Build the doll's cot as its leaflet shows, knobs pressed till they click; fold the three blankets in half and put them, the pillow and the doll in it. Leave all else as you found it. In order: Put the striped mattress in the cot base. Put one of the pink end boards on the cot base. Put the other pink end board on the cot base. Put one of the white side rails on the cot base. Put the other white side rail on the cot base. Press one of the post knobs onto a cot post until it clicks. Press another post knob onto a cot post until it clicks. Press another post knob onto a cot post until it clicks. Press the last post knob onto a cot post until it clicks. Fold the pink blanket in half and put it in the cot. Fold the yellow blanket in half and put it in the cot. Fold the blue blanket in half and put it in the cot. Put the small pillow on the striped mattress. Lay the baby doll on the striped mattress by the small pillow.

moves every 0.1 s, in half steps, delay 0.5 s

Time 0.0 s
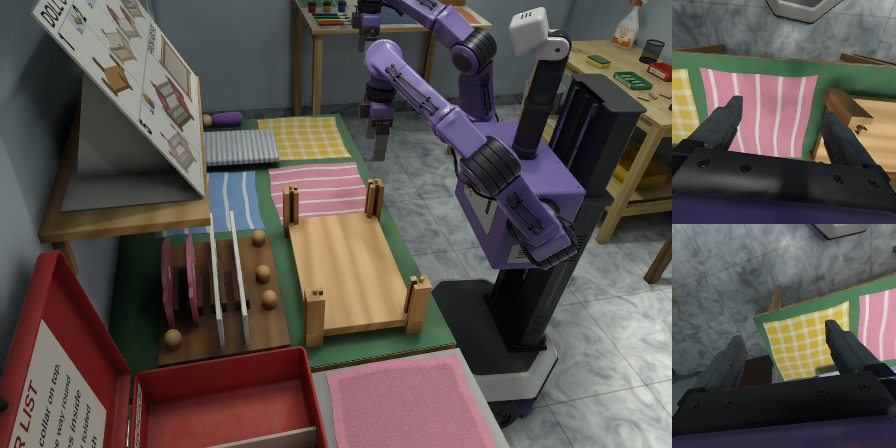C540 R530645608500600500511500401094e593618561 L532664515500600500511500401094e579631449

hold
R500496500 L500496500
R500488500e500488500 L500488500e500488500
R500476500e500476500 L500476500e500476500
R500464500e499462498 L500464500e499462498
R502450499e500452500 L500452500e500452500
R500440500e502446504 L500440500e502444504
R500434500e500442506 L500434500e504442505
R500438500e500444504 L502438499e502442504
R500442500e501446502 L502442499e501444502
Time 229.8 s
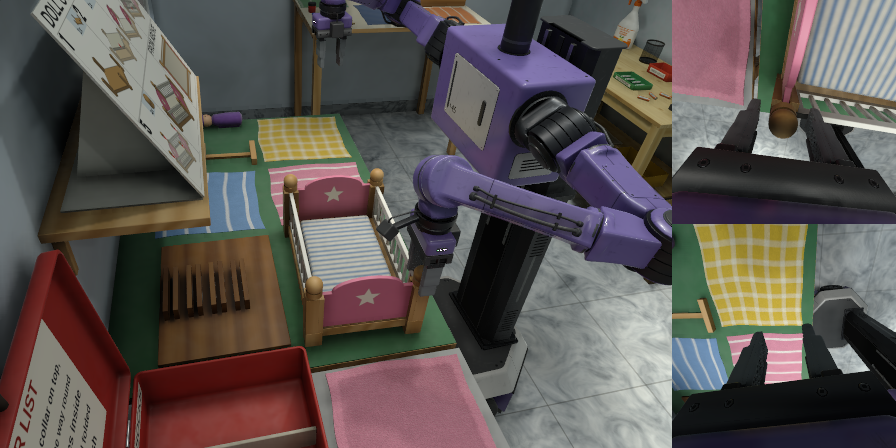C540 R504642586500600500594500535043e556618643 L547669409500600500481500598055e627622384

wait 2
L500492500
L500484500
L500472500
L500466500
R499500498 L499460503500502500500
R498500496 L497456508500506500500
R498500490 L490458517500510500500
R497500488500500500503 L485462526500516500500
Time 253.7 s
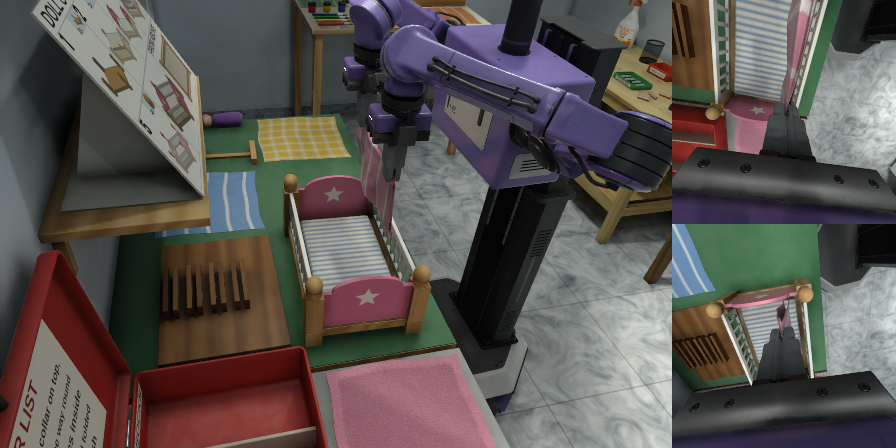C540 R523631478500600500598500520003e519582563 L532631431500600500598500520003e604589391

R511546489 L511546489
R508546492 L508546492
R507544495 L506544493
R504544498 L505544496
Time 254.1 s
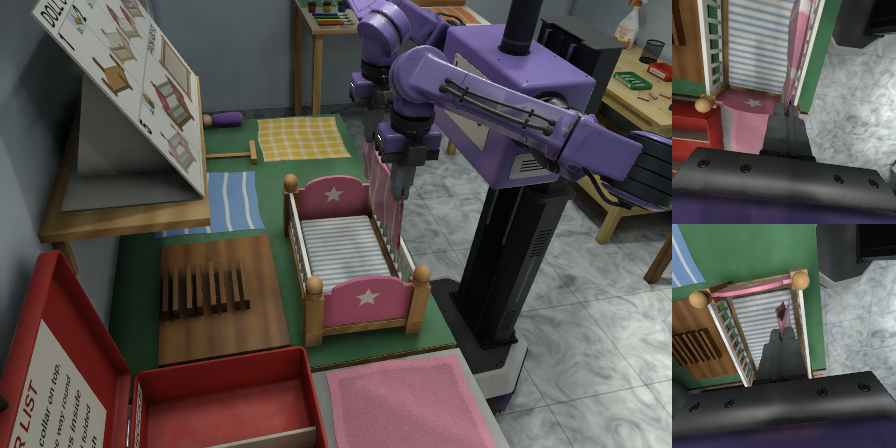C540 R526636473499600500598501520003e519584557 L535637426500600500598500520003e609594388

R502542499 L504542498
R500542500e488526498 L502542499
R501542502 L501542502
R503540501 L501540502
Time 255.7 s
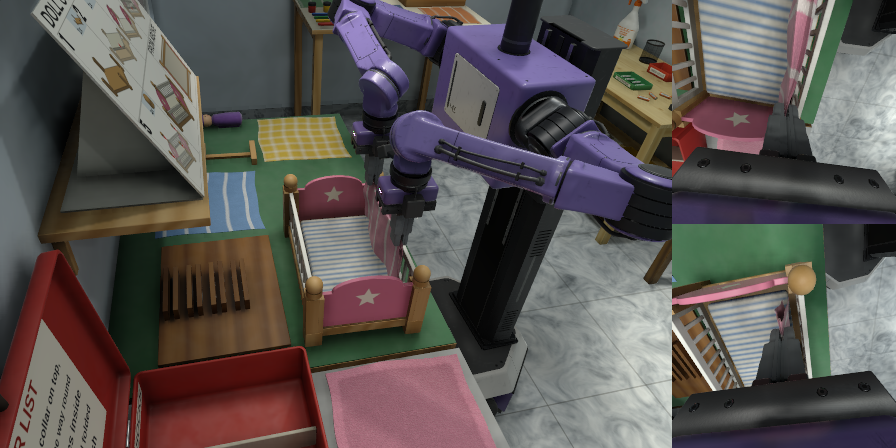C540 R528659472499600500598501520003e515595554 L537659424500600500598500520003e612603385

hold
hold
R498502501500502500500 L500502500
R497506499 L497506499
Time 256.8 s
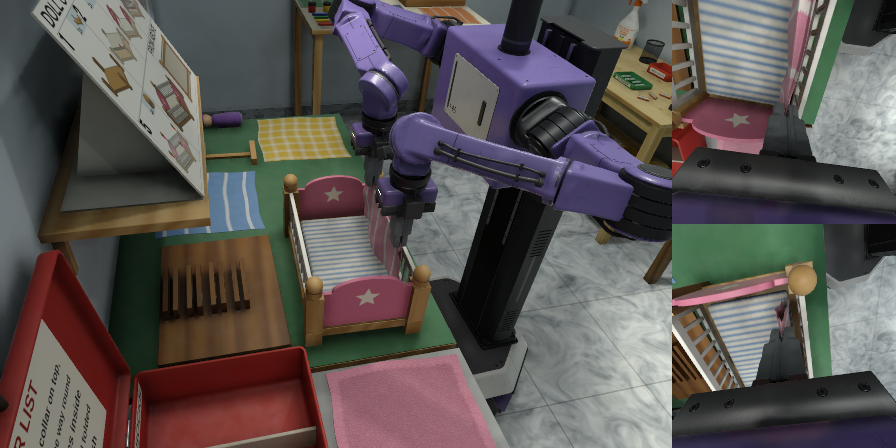C540 R527660471500600500598500519003e514595554 L537660424500600500598500520003e611603385

R491512499e494516502 L493512499
R491510499 L491512499
R490510498 L491510499
R490510498 L490510498501500497500
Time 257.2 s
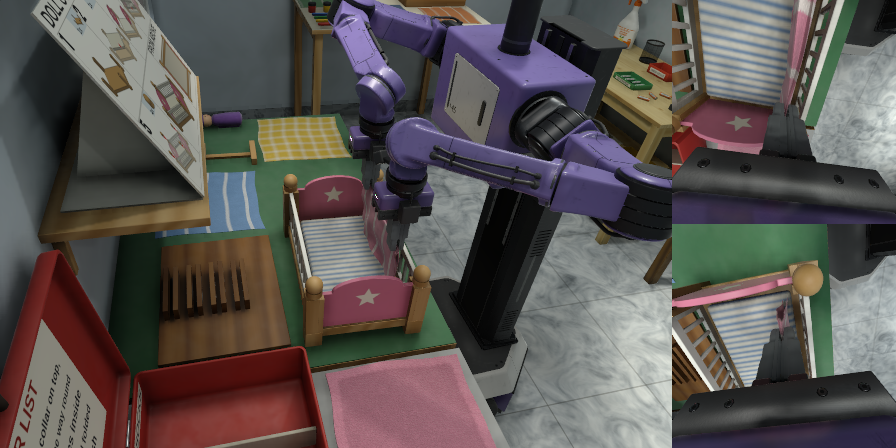C540 R526662471500600500598500519003e514597554 L535662424500600500598500520003e610603385

R490510498501500497500 L490510498
R491510499 L490510498
R489510500 L488510498
R488510498499500498500 L488508498499500498500
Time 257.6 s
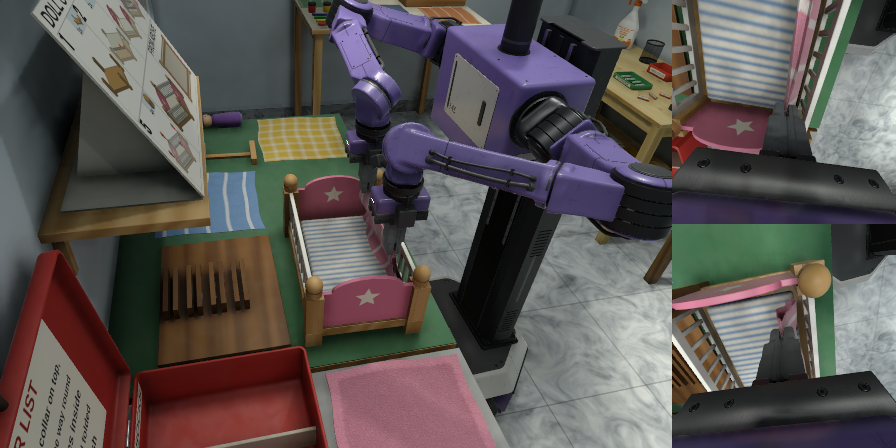C540 R524664471500600500598500519003e513599554 L534664424500600500598500519003e608603385

R488510498 L488508498501500497500
R490510498501500497500 L490508498
R490510498 L490510498501500497500
R490508498501500497500 L490510498
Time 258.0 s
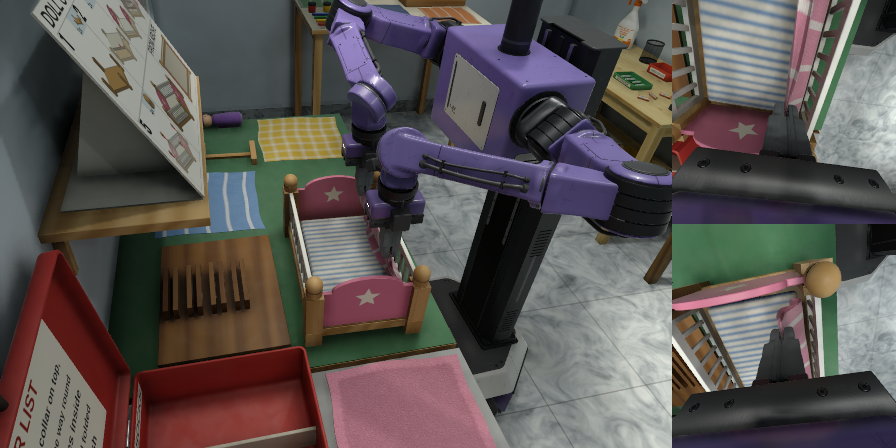C540 R523666471502600500598498519003e513600553 L532666423501600500598499519003e606602386

R490508498 L490510498
R488508498499500498500 L488508498499500498500
R488510498 L488508498
R488510498501500497500 L488510498501500497500
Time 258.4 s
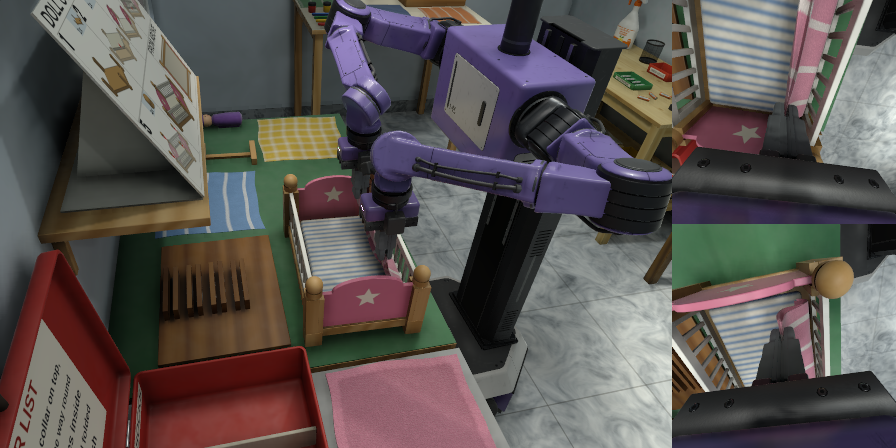C540 R521668470503600500598497519003e513602553 L530668423503600501598497519003e604601386

R491510499501500497500 L490510498
R490510498501500497500 L490510498501500497500
R490510498 L490510498
R488510498499500498500 L490510498
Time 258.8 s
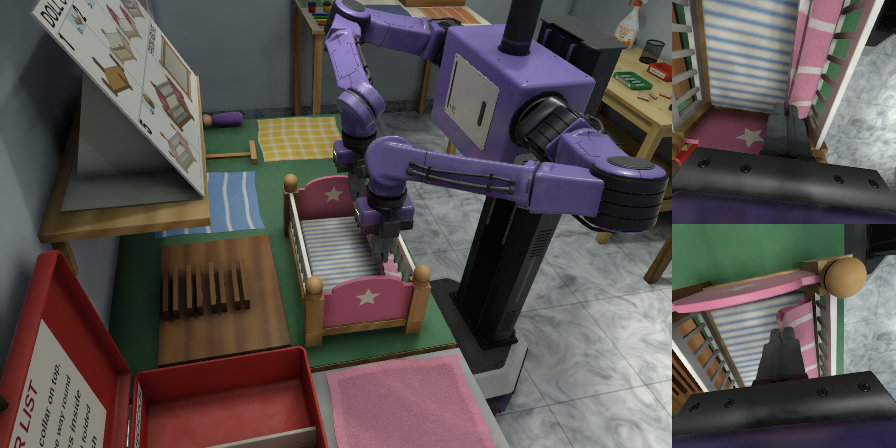C540 R519669470504600500598496519003e512603553 L529669422504600501598496519003e601601387

R489510500499500498500 L488508498499500498500
R488508498501500497500 L489508500
R490508498501500497500e497516499 L489508500501500497500
R490510498 L490510498
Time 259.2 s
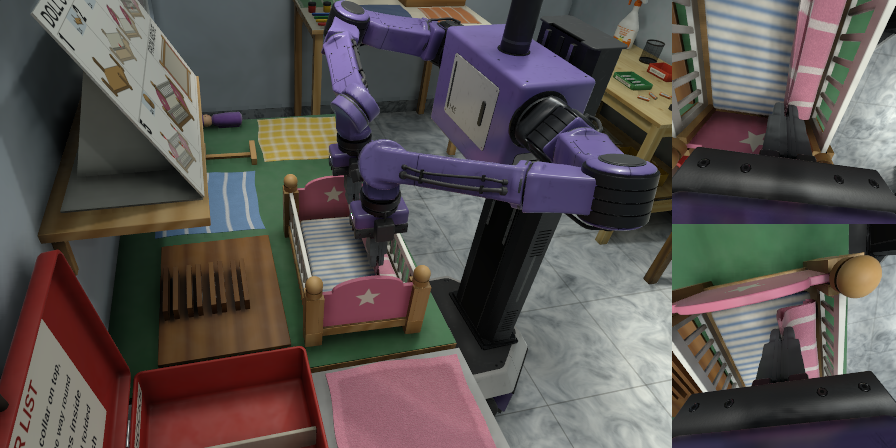C540 R518671470505600501598495519003e512605552 L527671422505600501598495519003e599600387

R490510498 L490510498501500497500
R488510498501500497500 L490510498
R488508498 L490508498499500498500
R488508498 L490510498
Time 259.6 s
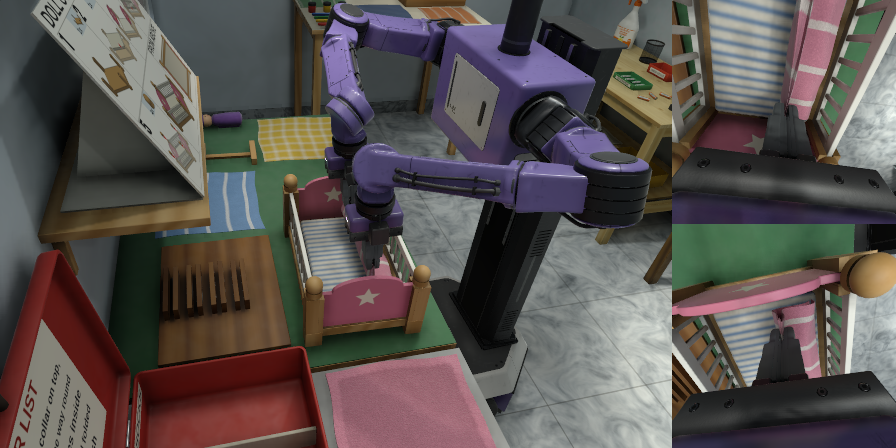C540 R516672469507600501598493519003e512606552 L525672422506600501598494519003e597600388

R490508498499500498500 L488510498501500497500
R491510499 L488510498
R491510499501500497500 L488508498501500497500
R488510498501500497500 L490508498
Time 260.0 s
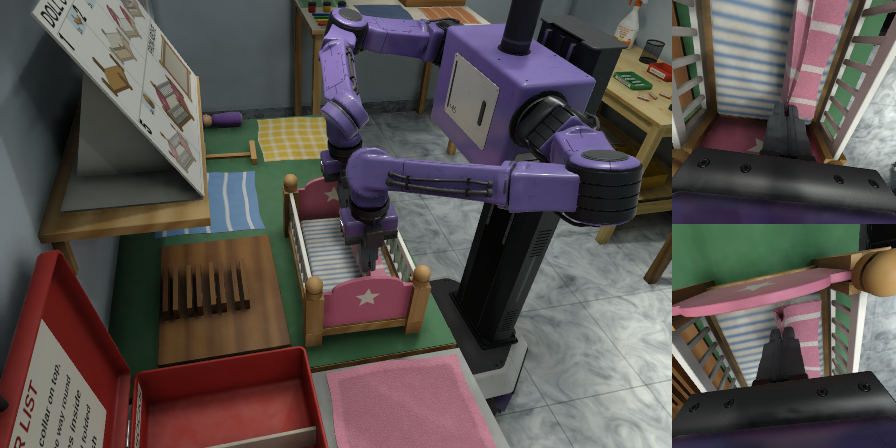C540 R514674469508600501598492519003e512608551 L524674421507600502598492519003e594600388

R488510498501500497500 L490508498499500498500
R490510498 L490508498501500497500
R490510498501500497500 L488510498
R490508498 L488510498501500497500
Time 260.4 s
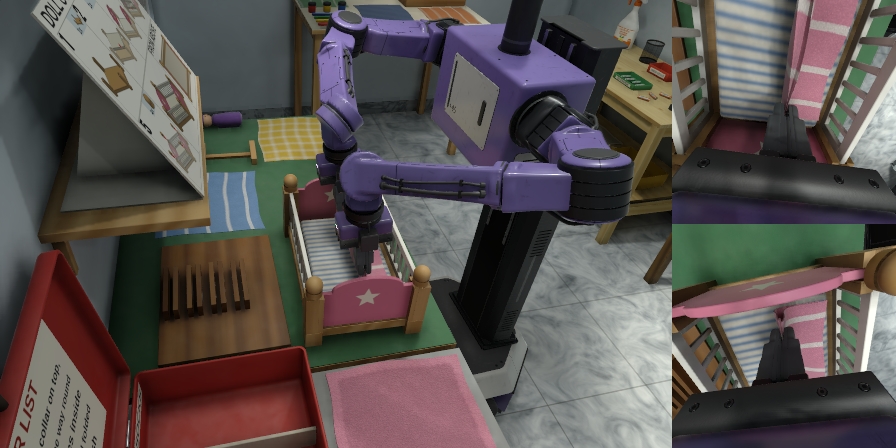C540 R512675469509600501598491519003e512610551 L522676421509600502598491519003e592600389

R488508498500500496500 L488510498
R488508498 L490508498499500498500
R488510498 L490508498499500498500
R490510498499500498500 L490508498501500497500
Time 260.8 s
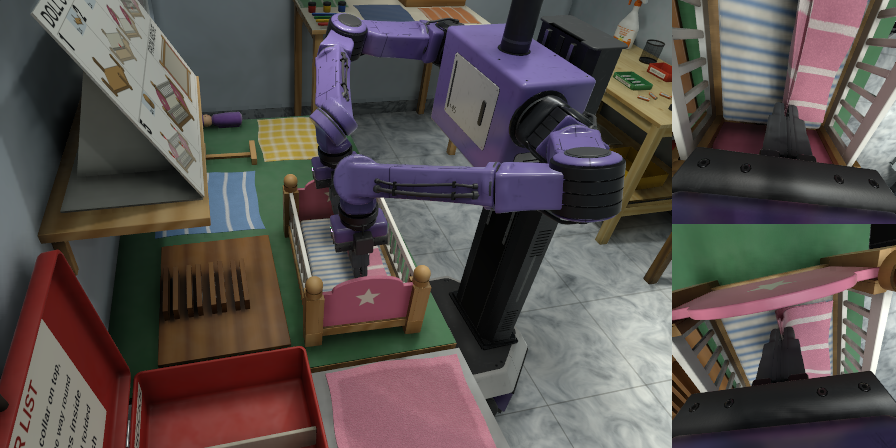C540 R510677468510599502598489519003e512611550 L520677421510599502598490519003e589600390

R490510498 L488510498501500497500
R490508498501500497500 L488508498501500497500
R488508498 L488510498
R488508498501500497500 L490508498499500498500
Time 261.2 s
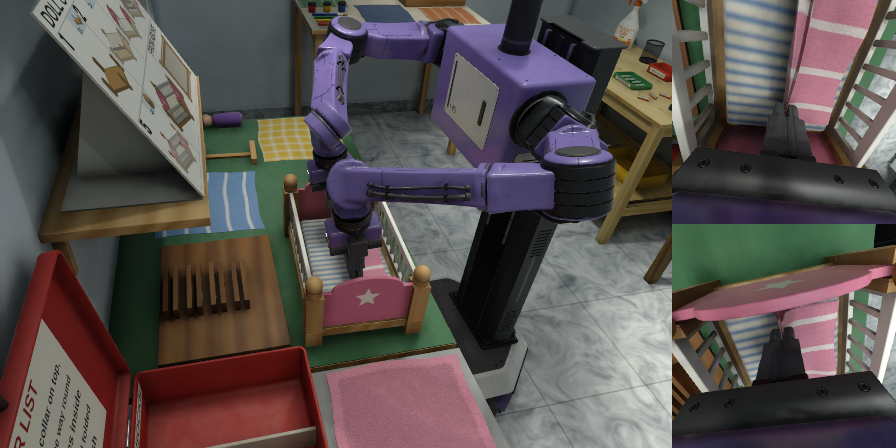C540 R508679468513599502597487519003e512613549 L518679420512599502597488519003e587600391

R491510499 L490510498499500498500
R491510499501500497500 L490508498501500497500
R490510498 L488508498501500497500
R488508498501500497500 L488510498501500497500
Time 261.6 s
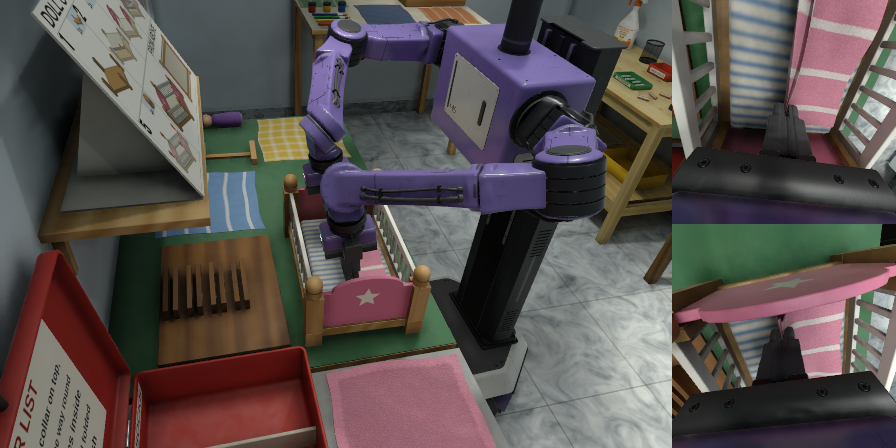C540 R507680467513599502597486519003e512614548 L516680420513599503597487519003e584601392

R488508498 L490510498
R488508498501500497500 L490510498501500497500
R488510498 L490508498
R490508498498500496500 L490508498499500498500
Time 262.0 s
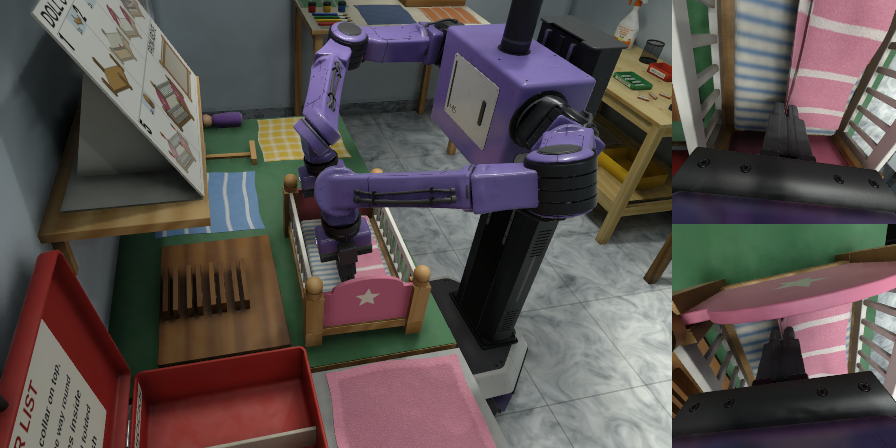C540 R505682467515599503597485519003e512615547 L515682420514599503597485519003e582601393

R495506498499500498500 L493506499499500498500
hold
L500500500
hold
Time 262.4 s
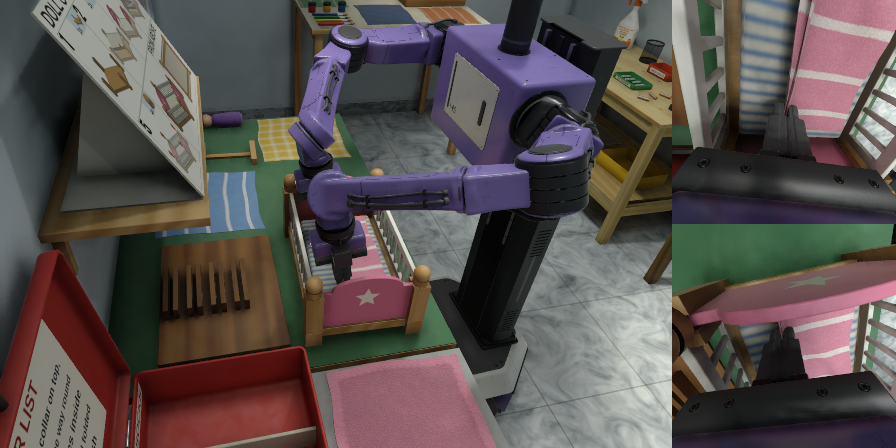C540 R503683467516599503597484519003e513616546 L513683419516599504597484519003e579602394

hold
R500500500500500500523 L500500500500500500523
Re499510503
hold
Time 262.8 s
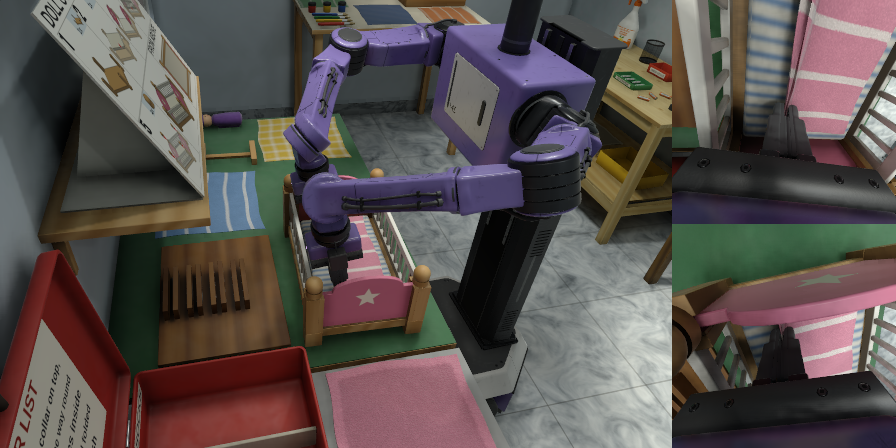C540 R502684467517598503597483519003e513617545 L512684419517599503597483519003e578602394

hold
R499500503
hold
hold
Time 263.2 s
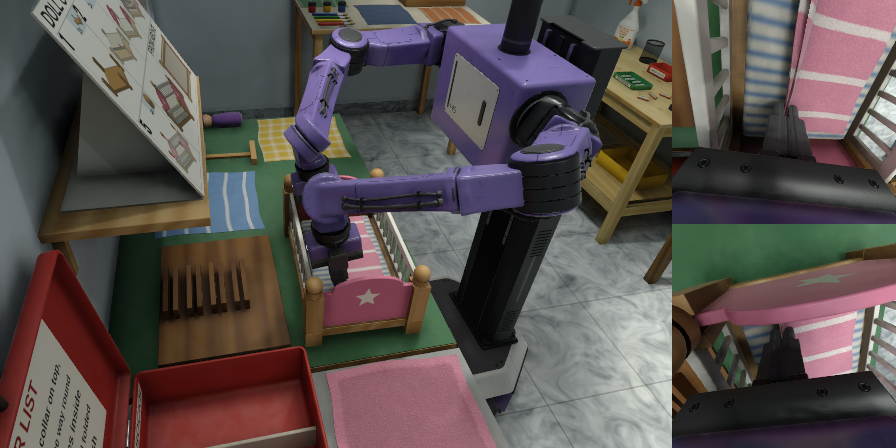C540 R502684466517599503597483519025e513618545 L512684419517599503597483519023e578602394

hold
R497496499 L498496501
R496492500 L496492500
R493488499 L493486499499500503500
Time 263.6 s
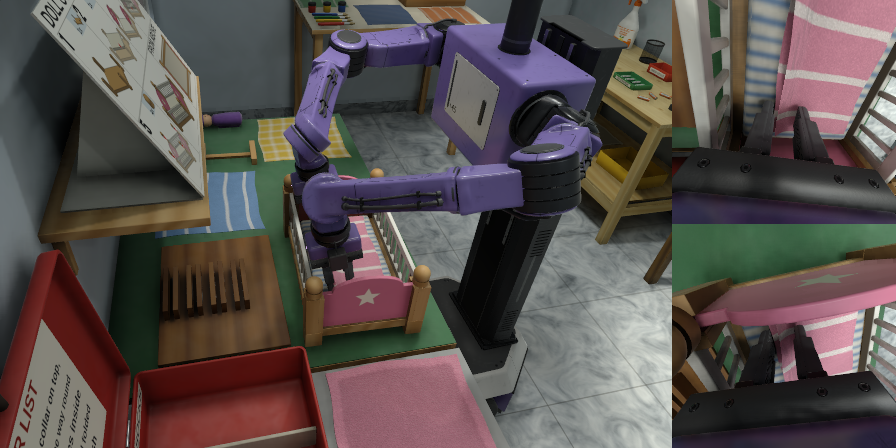C540 R502684467517598503597483519026e513618546 L512685419517599504597483519026e578602394

R490484498499500503500 L490482498
R490480496 L488480498
R490478496500500504500 L488480498499500503500
R490478498 L488478498
R490476498500500504503 L490476498500498504503
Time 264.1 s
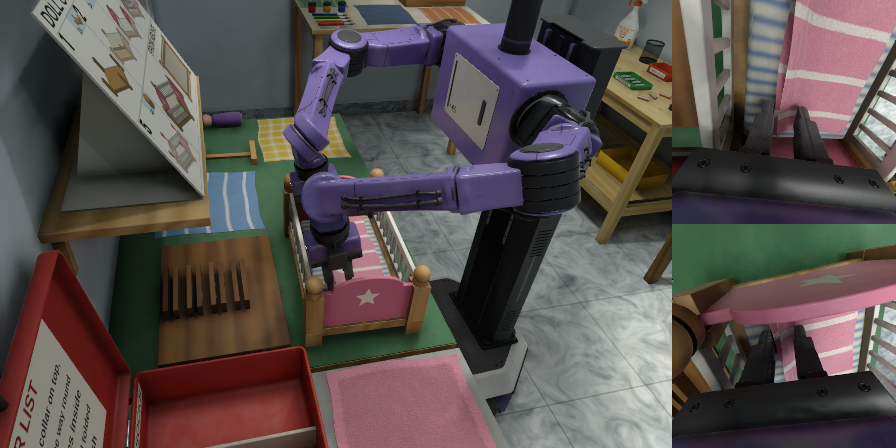C540 R501683467517599503597483519026e513618545 L511684419517599503597483519026e578601394

R494470500498500505500 L494468500499498507500
R498464501499500507507 L500462500499500507504
R505454502498500510500 L505454502498500510500
R510448502498500512505 L510448502498500510505
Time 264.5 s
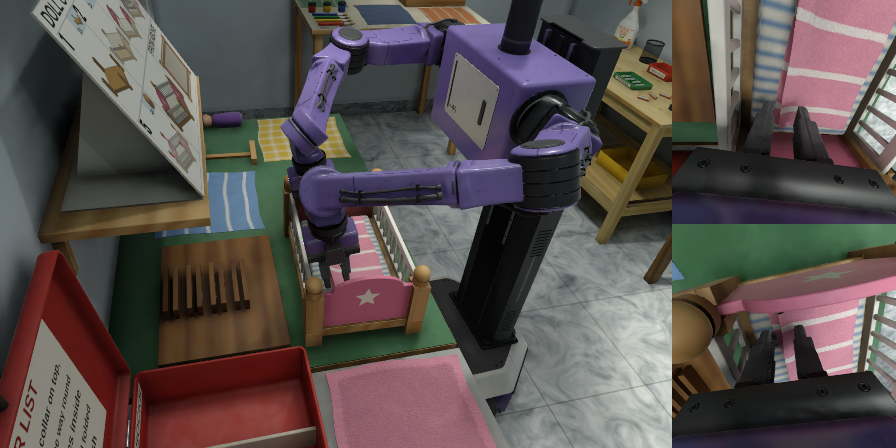C540 R500680466515599503597485519026e513616545 L509680419515599503597485519026e578600395

R514442503498500512500e500464520 L515444505498500512500
R518440506498500510507 L519440505498500510507
R522438506498500510500 L524438505498500510500
R526436506499500507506 L526436506499500507506
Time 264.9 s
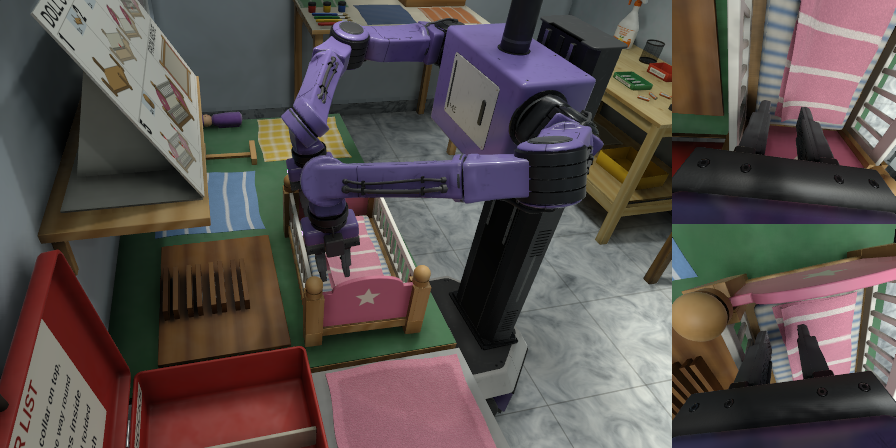C540 R499675466511599502597488519033e513612546 L509674418511599502597489520033e581598394

R528434505499500507500 L529434507499500507500
R529436507500500504504e507460512 L529436507498500505504
R526446506500500504500e507468510 L524444505
R521458504 L519456505499500503500
